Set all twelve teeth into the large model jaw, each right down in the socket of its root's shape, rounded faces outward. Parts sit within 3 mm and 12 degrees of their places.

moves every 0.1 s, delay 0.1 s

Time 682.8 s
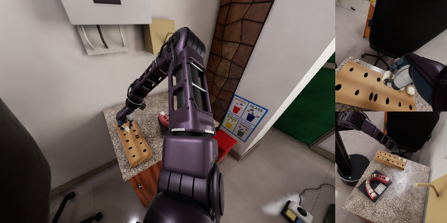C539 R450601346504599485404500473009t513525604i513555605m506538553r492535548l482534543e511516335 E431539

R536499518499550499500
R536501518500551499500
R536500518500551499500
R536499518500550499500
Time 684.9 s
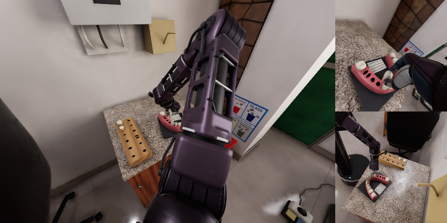C539 R503602374489599511571500570009t513525604i513555605m506538553r492535548l482534543e528509326 E431539

R500516499498500503500
R500519499498500503500
R499517499
R499515498
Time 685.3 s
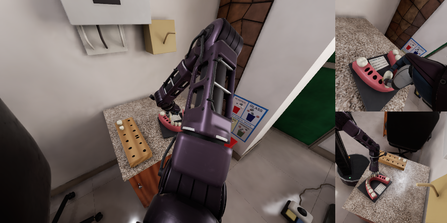C539 R503608374486599509571504570009t513525604i513555605m506538553r492535548l482534543e529512329 E431539

R499515499
R500515499
R500515499
R500513499e497509506
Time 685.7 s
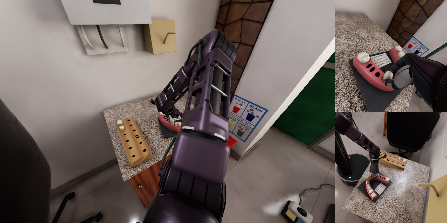C539 R503614374486599509571504570009t513525604i513555605m506538553r492535548l482534543e529517332 E431539

R500510499
R499507499
R499505499t501509498i501491498r500501499
Rt500503499i500497499r500500499
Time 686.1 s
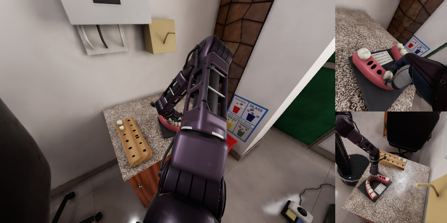C539 R503618374486599509571504570009t513525604i513555605m506538553r492535548l482534543e529520334 E431539

Rt500499500i500501500r500499500
Rt500497500i500503500r500500501
Rt500497500i500504500
hold
Rt500498500m500499502r500499501l500500501
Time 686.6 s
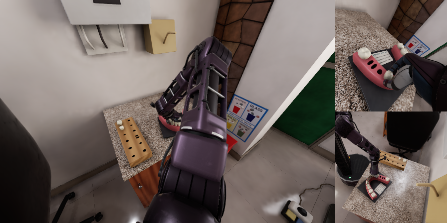C539 R503619374486599509571504570013t513522604i513557605m506538553r492536548l482534543e529521334 E431539

Rt500498500m500499505r500500502l500499504
Rm500498506r500497503
Rm500499506r500499505
Rm500500505l501499503
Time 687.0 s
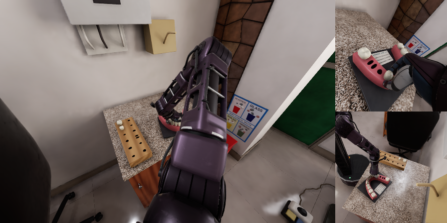C539 R503619374486599509571504570015t513520604i513559605m506537557r492535550l482534546e529521334 E431539

Rr500500503
Rr500500502l501499502
Rr500500502
R500493499t500497500i500503500l500500501
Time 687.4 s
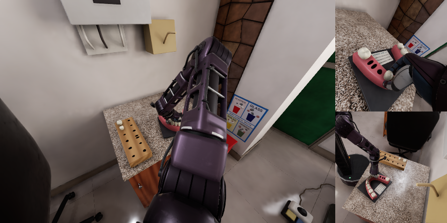C539 R503618374486599509571504570016t513520604i513559605m506537562r492534554l482532549e529521334 E431539

R500480499
R491472498499490499500
R476473497499474497500l500500501
R464481496498459496500
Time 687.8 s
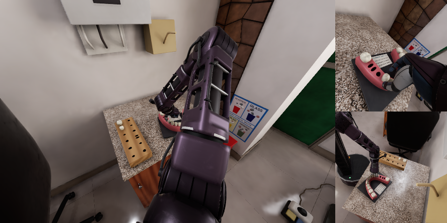C539 R501611373486599507564504577020t513517604i513562605m506537562r492534555l482532549e529516331 E431539

R458491495498452495500e495492496
R456497494499450495500e493497500
R456500493500449495500e491500503
R456500493501449496500e489501504
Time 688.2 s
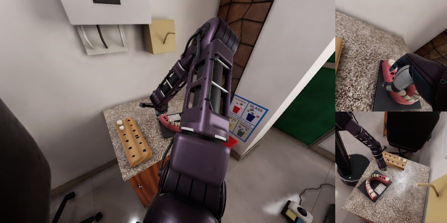C539 R484607371492600498505503600020t513517604i513562605m506537562r492534555l482532550e527512329 E431539

R455500493502448496500
R455500493503449496500
R456500493504449497500
R455500493504449497500
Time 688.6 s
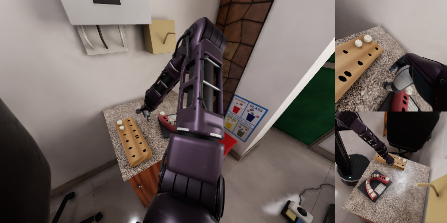C539 R467608369501600498438502579020t513517604i513562605m506537562r492534555l482532550e520512331 E431539

R456500492505449498500
R456500492505449499500
R457499492505449500500
R458500493505449501500
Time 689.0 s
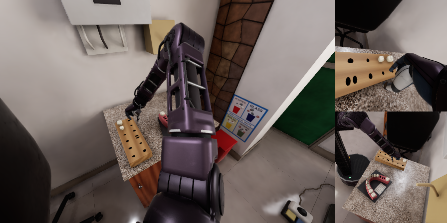C539 R450608366503600506402501519020t513517604i513562605m506537562r492534555l482532550e509514333 E431539

R459501493505449502500
R465507494504457502500
R474514496502469502500
R485515497501482502500
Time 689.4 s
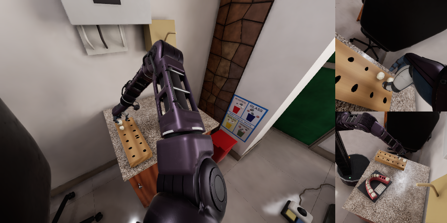C539 R434609364495599512410501457020t513517604i513562605m506537562r492534555l482532550e497523337 E431539

R494508498501492501500
R499502498500498501500
hold
hold
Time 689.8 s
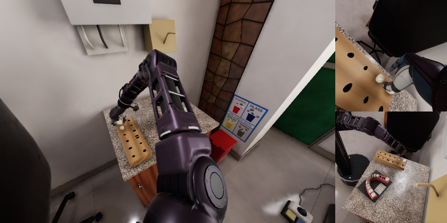C539 R431613363493599512415500447020t513517604i513562605m506537562r492534555l482532550e493529339 E431539

R501508499
R501515499
R500519499
R500517499t500503500i500496500
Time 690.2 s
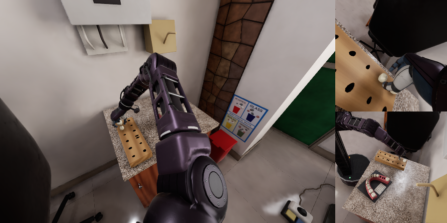C539 R432617363493599511415500447020t513517604i513562605m506537562r492534555l482532550e493531340 E431539

R500512499t500504500
R500506499t500503500
R500502499t500503500i500497500
Rt500499500i499500500
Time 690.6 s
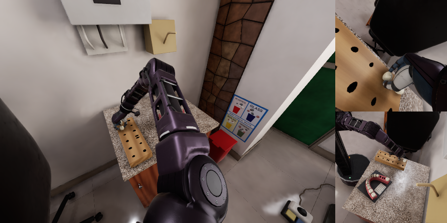C539 R431621363493599511415500447015t513520604i513559605m506537562r492534555l482532550e492535340 E431539

R501500499t500504500i500495499r500500499l500500499
Ri500495500r499500500l500501500
hold
Rt500499500i500501500
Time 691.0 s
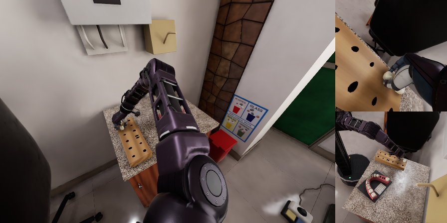C539 R431622363492599511415500447011t513522604i513555605m506537562r491534555l482533550e492535341 E431539

R500499499t500504499i500497499
Rt500509498i501492497m500500497r501500497l500500498
Rt501511497i502490497l501500498
Rt501511497i502490497
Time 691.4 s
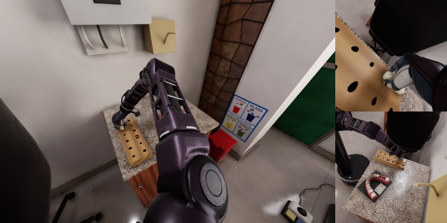C539 R431621363492599511415500447009t513523604i513554605m506537561r491534554l482533549e492535341 E431539

Rm500500497r500500498l501500498
Ri501490497r500500498
Rm500500497r500500498l500500498
Rt501511497i501489497m500500497r500500498l500500498
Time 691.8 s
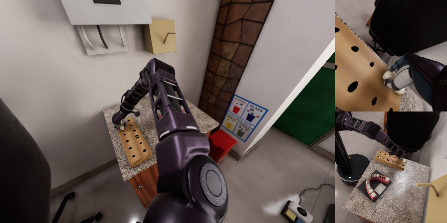C539 R431621363493599511415500447009t513524604i513554605m506537557r492534551l483533547e492535341 E431539

Rr500500498
R500493499m500500498r500500498l500500498
R500483499
R500472499m500501498r500501498l500501498
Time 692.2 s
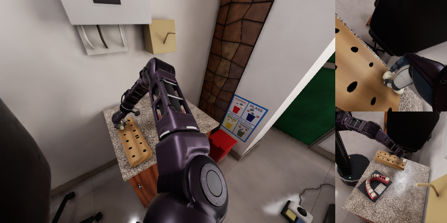C539 R431620363492599511415500447009t513524604i513554605m506537554r492534549l482533545e492535340 E431539

R500465498
R506461500500507500500
R515460502500519500500
R525468504500533500500r499501499l500501499
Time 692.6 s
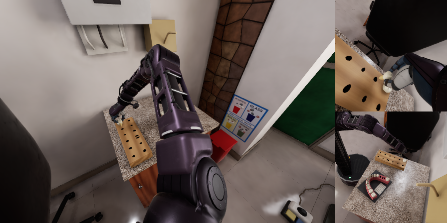C539 R433606364493599512412500452009t513524604i513554605m506538553r492535548l482534543e495526338 E431539

R532483505500542499500
R536495507500547499500
R536500508500548499500
R537500508500549499500
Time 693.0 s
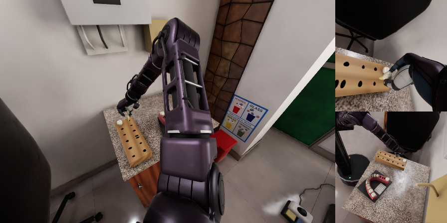C539 R446600367501599513400500509009t513524604i513554605m506538553r491535547l482535542e505512332 E431539

R536500507500548499500
R536500507501548499500
R536500508501549499500
R535499509501548500500e500496496
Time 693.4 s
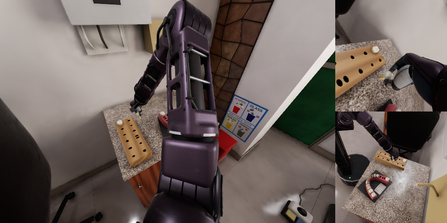C539 R461600370509599510428500569009t513524604i513554605m506538553r491535547l482535542e509505327 E431539

R536500509500549500500e512505504
R537501508499549499500e521514511
R537501508499548499500e516515511
R536500508500548499500e512516512
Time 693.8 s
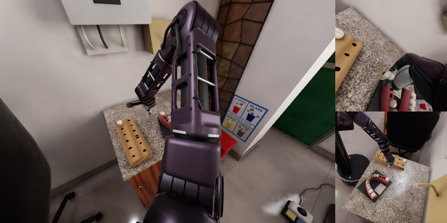C539 R476600374513599502487500599009t513524604i513554605m506538553r491535547l482535542e513506327 E431539

R536500508500549499500e504514510
R535500508500548499500
R535501508499547499500
R530502507500541499500e490508507
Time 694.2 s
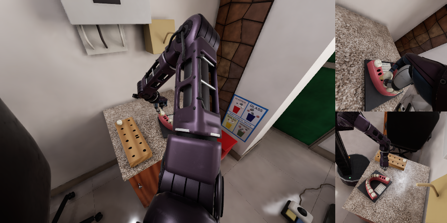C539 R491600377511599493552500586009t513524604i513554605m506538553r491535547l482535542e516510330 E431539

R523505506500531499500e489508507
R513505504500519499500
R506504501500509500500
hold
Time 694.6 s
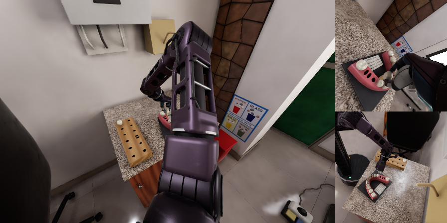C539 R499602379508599488580500560009t513524604i513554605m506538553r491535547l482535542e514513333 E431539

hold
R499499499
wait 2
R500507499501499502500
R500515498501499505500
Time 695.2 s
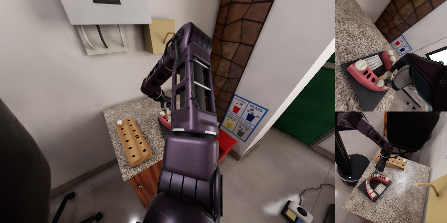C539 R499602379508599489581500559009t513524604i513554605m506538553r491535547l482535542e514514333 E431539

R501518499
R501517499
R500515499
R499515499
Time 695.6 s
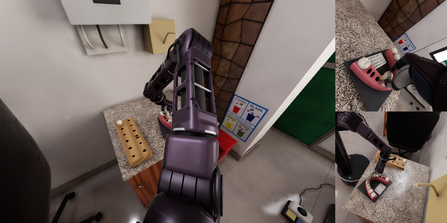C539 R499608379504599489580503560009t513524604i513554605m506538553r491535547l482535542e515517335 E431539

R499515499
R500515499
R500513499
R500510499
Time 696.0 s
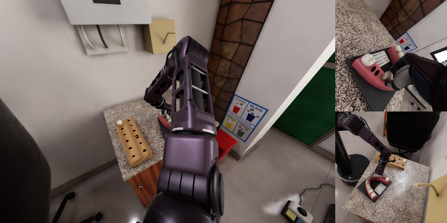C539 R499615378504599489580503560009t513524604i513554605m506538553r491535547l482535542e514521337 E431539

R500506499
R500504499t501508498i501492498r500501500
Rt500503499i500497499
Rt500499500i500501500r500499500
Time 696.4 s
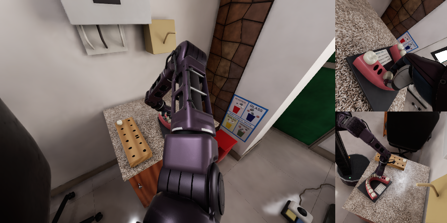C539 R499618378504599489580503560009t513524604i513554605m506538553r491535547l482535542e514524338 E431539

R500500499t500497500i500503500r500499500
hold
Rt500498500i500502500
Rm500500501r500500501l500500501
Rt500499500i500502500m500499505r500499503l500499503
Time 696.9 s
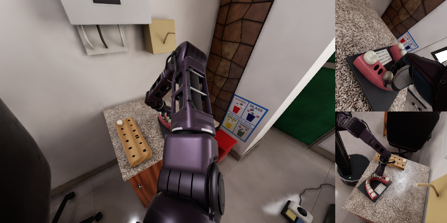C539 R499618379504599489580503560014t513521604i513557605m506538553r492535547l482535542e514524338 E431539

Rt500499500m500498506r500501505l501497504
Rm499499506r500499505l500499504
Ri500501500m499500505l500500502
Rt500499501r500500502l500500501
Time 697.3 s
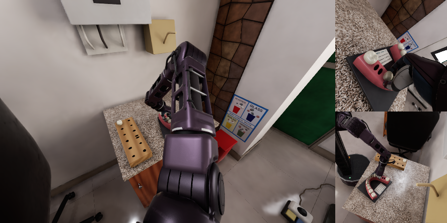C539 R499618379504599489580503560015t512520604i513559605m505536559r492534552l482533547e514524339 E431539

R499493499t500493501i500507501m500500502r500500502l500500501
R499482499m500500502e500487494
R492474498500491500500t500494500i500505500m500500501r500500502l500500501
R479473498500476499500l500500501
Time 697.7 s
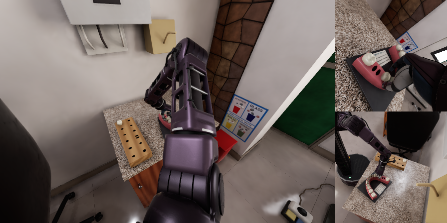C539 R499614378504599489580503560024t512514605i513565606m505536562r492534554l481533548e514522337 E431539

R468480497499463498500r500500501l501499502
R461490497499456497500
R459497497499453497500l501500501e495495497
R459499496500452498500e496497498
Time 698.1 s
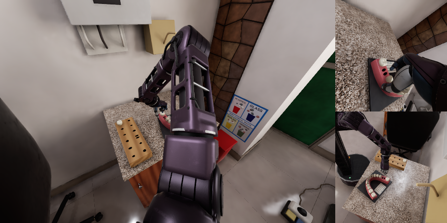C539 R486608378512599492539502592026t512513605i513566605m505536562r492534555l482533550e513515334 E431539

R458499495500452498500e498499499
R458500495501452498500e500502501
R459500496501452498500e500504502
R459500496501451498500e499504503
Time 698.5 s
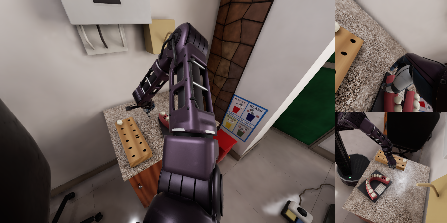C539 R470607377518598503474502597026t512513605i513566605m505536562r492534555l482533550e511514333 E431539

R460500496502451498500e496504503
R460500495502452499500e490503502
R460500496502452500500e482503501
R460500496502452500500
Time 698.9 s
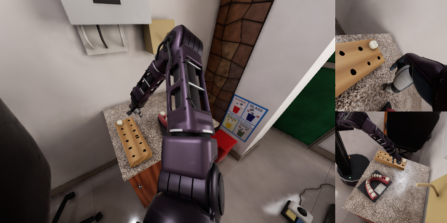C539 R454607376514598516420502559026t512513605i513566605m505536562r492534555l482533550e508515334 E431539

R460500496503452500500
R460500496503452501500
R462500497502452502500
R463502498502453502500
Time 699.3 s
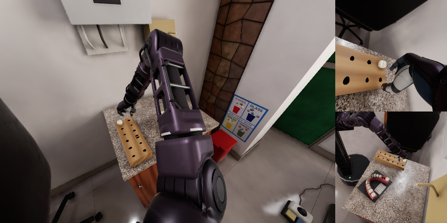C539 R437607375500597525400501497026t512513605i513566605m505536562r492534555l482533550e496517334 E431539

R469506498502460501500
R477513498501471501500
R487514498501483501500
R495508499500493501500
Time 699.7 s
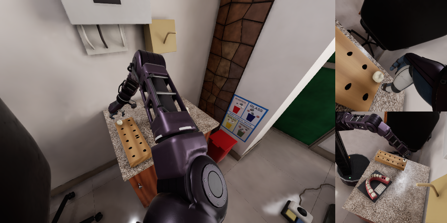C539 R425611374487596524414501449026t512513605i513566605m505536562r492534555l482533550e485528336 E431539

hold
R501499499
hold
R500501499
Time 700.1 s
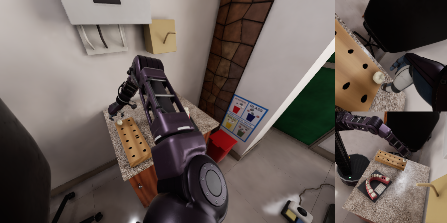C539 R425612374486596523415500447026t512513605i513566605m505536562r492534555l482533550e483531337 E431539

R500508499
R501515499
R501518500
R501517499t500501500
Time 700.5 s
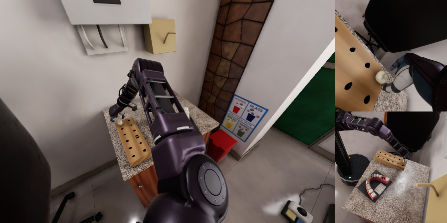C539 R425616374486596523415500447026t512513605i513566605m505536562r492534555l482533550e483533337 E431539

R500512499t500506500i500495500
R500506499t500503500i500497500
R500502499t500505500i500495500
Rt501500500i499500500
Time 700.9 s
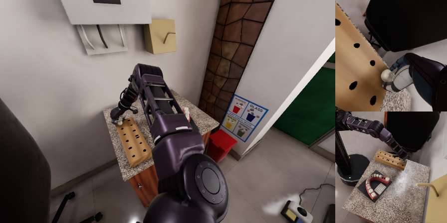C539 R425621374486596523415500447021t512516605i513563605m505536562r492534555l482533550e483537338 E431539

Rt501500500i499500500
Rt500505500i500495500
Ri500495500
Ri500495500
Rt500502499i500498499
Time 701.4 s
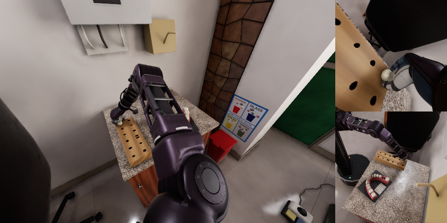C539 R425621374486596523415500447016t513519605i512560605m505536562r492534555l482533550e483538338 E431539

Rt500507498i501493498m500500499r500500499
Rt501511497i502488497m500500497r500500497l500500498
Rt501513497i502487497
Rm500500497
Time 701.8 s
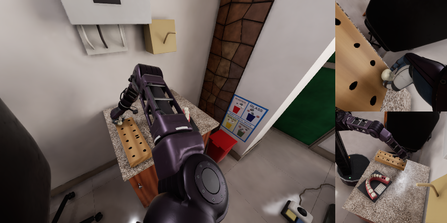C539 R425621374486596523415500447014t513520604i513559605m505536561r492534554l482533549e483538338 E431539

Rm500500497r500500498l501500498
Rr500500498
Rm500500497r500500498l501500498
hold
Rm500500497r500500498l500500498
hold
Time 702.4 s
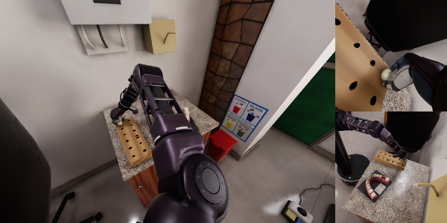C539 R425621374486596523415500447014t513520604i513558605m505536556r492534551l483533546e483538338 E431539

R501499498
Rm500501499r500501498l500501499
hold
hold
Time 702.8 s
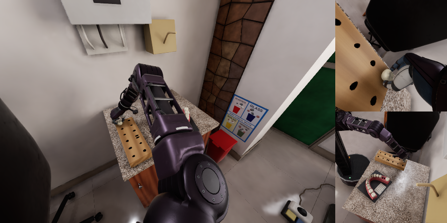C539 R425621374486596523415500447014t513520604i513558605m505537554r492534548l482534544e483537338 E431539

R501487499
R501475499
R501465498t502512497m500501499r499501499l500501499
R503462498500503500500e511474494
